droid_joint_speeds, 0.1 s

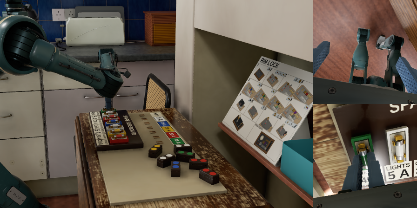R joints 58 24 -59 82 58 -101 88, 517 -134 814, 0 0 -100, -65 -76 0, 10. L joints 121 50 -89 126 -59 98 -102, 310 167 1076, 0 0 -100, 0 -100 0, 110. Torso joints 346. Base. Camera -701 -1288 1294, 77 57 -27, 60 -80 1

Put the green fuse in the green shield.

[0.00, 0.00, 0.00, 0.00, 0.00, 0.00, 0.00, 0.93, 0.00, 0.00, 0.00, 0.00, 0.00, 0.00, 0.00, 0.00, 0.000, 0.000, 0.000, 0.00]
